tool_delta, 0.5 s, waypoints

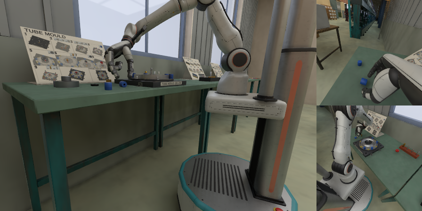R -163 12 703, 28 91 -32, -75 0 -66, 24, tips 21 35 176, 22 98 178, 9 62 105, -14 57 94, -30 55 85. Base. Camera 888, 1 21 98, 100 -3 0

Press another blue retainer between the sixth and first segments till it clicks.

R502514534501514500499t500501500i500500500m500500500r500500500l501500500 B500500500
